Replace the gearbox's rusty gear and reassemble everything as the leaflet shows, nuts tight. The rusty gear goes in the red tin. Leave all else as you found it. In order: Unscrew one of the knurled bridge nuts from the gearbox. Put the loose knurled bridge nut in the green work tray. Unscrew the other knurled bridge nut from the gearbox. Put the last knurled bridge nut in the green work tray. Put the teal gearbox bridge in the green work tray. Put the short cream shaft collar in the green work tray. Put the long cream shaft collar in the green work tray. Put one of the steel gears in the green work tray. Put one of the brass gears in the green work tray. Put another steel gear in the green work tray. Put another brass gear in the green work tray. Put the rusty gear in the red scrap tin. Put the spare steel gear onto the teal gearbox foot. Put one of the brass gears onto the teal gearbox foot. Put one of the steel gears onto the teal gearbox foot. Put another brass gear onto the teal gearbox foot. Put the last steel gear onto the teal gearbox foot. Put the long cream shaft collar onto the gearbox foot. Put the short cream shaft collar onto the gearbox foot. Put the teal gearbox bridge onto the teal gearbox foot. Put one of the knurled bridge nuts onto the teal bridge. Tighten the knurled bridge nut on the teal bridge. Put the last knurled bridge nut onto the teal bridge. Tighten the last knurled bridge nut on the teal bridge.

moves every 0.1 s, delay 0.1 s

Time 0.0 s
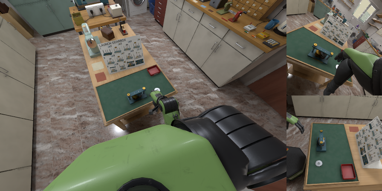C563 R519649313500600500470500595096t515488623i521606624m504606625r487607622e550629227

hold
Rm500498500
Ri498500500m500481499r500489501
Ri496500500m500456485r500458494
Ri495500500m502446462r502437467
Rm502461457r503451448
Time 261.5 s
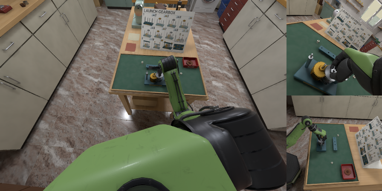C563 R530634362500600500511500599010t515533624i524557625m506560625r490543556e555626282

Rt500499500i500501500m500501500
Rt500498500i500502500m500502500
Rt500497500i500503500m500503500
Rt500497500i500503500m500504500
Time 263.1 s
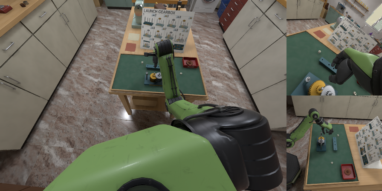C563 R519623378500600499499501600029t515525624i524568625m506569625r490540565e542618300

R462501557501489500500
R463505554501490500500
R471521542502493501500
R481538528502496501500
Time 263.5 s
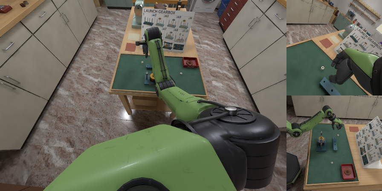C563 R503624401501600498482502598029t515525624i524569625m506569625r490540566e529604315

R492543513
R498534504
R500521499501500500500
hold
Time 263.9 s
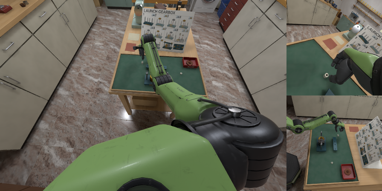C563 R498639409500600499478501598029t515525624i524569625m506569625r490540566e526601316

R500501500
hold
hold
hold
hold
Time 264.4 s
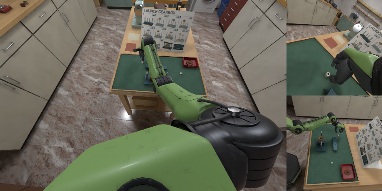C563 R498641409500600500478500598029t515525624i524569625m506569625r490540566e526602316

R501509500t500502500i499499500m500499500
R501519501t501506499i499497499m500497499r500500499
R501525501t500501500i500499500m500499500r500501500
R500524501t500505499i500498500m500497499r500500499
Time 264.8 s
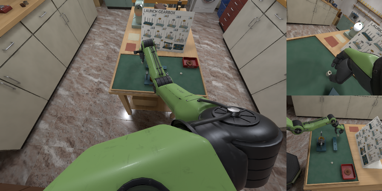C563 R498646409500600500478500598023t515528624i523567625m506567625r490540565e526602316

R500518500t500499500i500501500m500500501r500500501
R500511499t500504500i500499500m500498500r500500499
R500505499t500501501i500497500m500496500r500500501
R500502500m500495500
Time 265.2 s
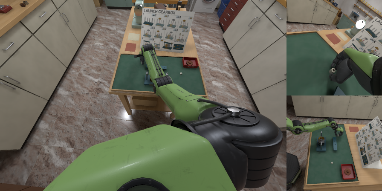C563 R498653409500600500478500598020t515531624i523566625m506566625r490541565e526602316

Rt500502500i500497500m500496500
Rt500504500i500497500m500496500
Ri500497500m500495500
Rt500503500i500497500
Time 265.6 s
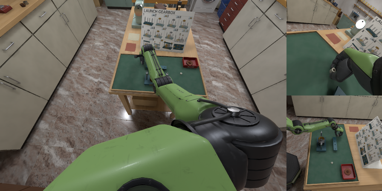C563 R498653409500600500478500598012t515533624i523562625m506560625r490540566e526602316

Rt500504500i500496500m500495500
Rt500499500m500501500
Rt500502499i500501500m500499499
Rt500507497i500499499m500497498r500500498
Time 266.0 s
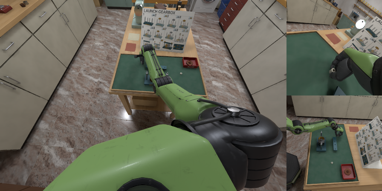C563 R498653409500600500478500598010t515533625i524559625m506558625r490540566e526602316

Rt501508498r500500497
R500497500t500505499r500500497
R500491500t500505499i499497499r500500497
R500479500t500507498i499496499m499496498r500500497
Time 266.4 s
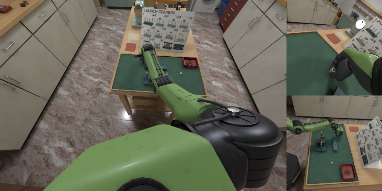C563 R498652409500600500478500598008t516535624i524560625m507557625r490540563e526602316

R500467499m499495498r500500497
R499455500t500508498r500500497
R500448498r500501497
R505450488500502500500t500509497i499496499r500501497
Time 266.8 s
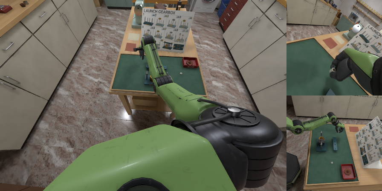C563 R498637409500600500478500598007t516536624i524559625m506557625r490541559e526602316

R512459475500503500500t500510497m500495498
R519477458499504500500t500511496i499495498r500501498
R525492445499505500500i499494498m500493497
R528500438499506500500r500501499
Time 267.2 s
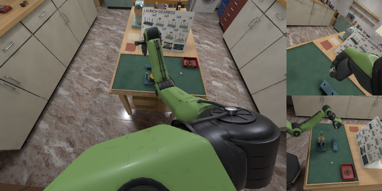C563 R504622396500600501483499599006t516537624i524559625m506557625r490542556e529606313

R529501437499507500500
R527501439499507500500
R525503445499507500500
R518509461498505499500
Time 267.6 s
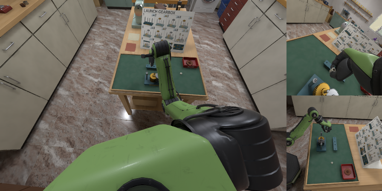C563 R516622371500600502493498600006t516536624i524559625m506556625r490543556e540620297

R510515478498503499500
R504512491
hold
hold
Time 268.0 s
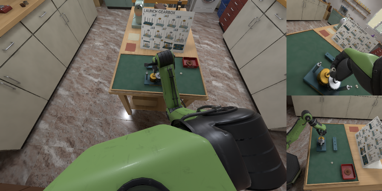C563 R520627362500600500497500600006t516537624i523558625m506556625r490543556e546625287

hold
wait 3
R500501500500500500500
R500503499
R500505499t499510497i499496499
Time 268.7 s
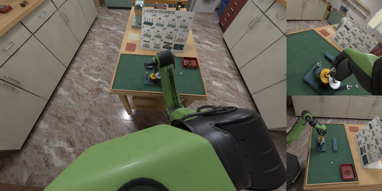C563 R520627362500600500497500600005t516537624i523558625m506556625r490543556e546625287

R500506499
R500505500
hold
hold
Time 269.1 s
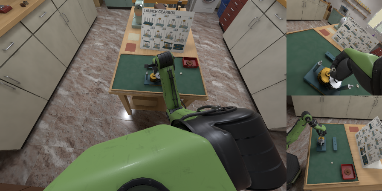C563 R520629362500600500497500600006t516537624i523558625m506556625r490543556e546626286

hold
R499507499500499500500
R499514499
R500515499
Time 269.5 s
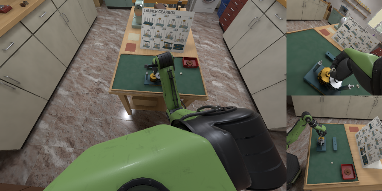C563 R520630362500600500496500600006t515536624i523559625m506556625r490543556e546626285

R500510499t499508498i499496499m500495498
Rt500503499i500499499m500498499
R500502500t500499500i500501500m500501500
Rt500498500i500502500m500502500
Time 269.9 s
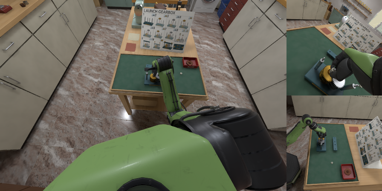C563 R520634362500600500496500600007t515536624i523559625m506557625r490543556e547627282

R499500500t500497500i500503500m500503500
Rt500496500i500504500m500504500
Rt500493500i500507500m500510500r500498504
Ri500504500m500508500r500497506
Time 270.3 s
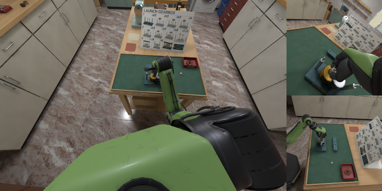C563 R520635362500600500496500600014t515533624i524563625m506560625r490543556e547627282

Rt500496500i500502500m500504500r500498508
R500499500
R500495500r500500504
R500489500t500498500i500502500m500501500
